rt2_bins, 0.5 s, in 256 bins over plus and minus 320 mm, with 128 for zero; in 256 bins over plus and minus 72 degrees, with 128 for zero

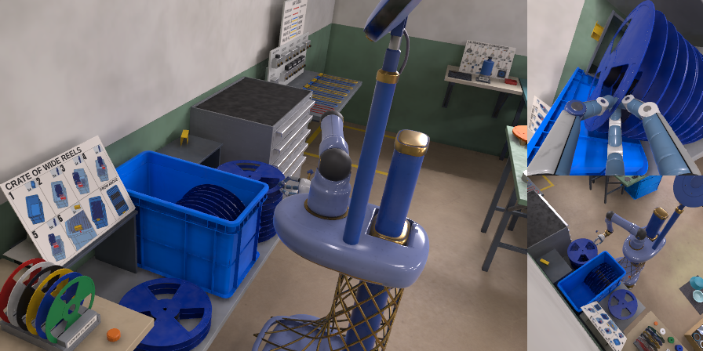R 341 -360 257, 98 1 -19, -19 1 -98, 0, tips 0 -9 145, 5 3 146, -5 3 146. Base. Camera -183 1425 1293, 29 -83 -47, -92 -37 10

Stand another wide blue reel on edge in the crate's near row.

0 128 126 151 128 134 130 163 128 129 126 127 127 125 129 127 126 128 128 128
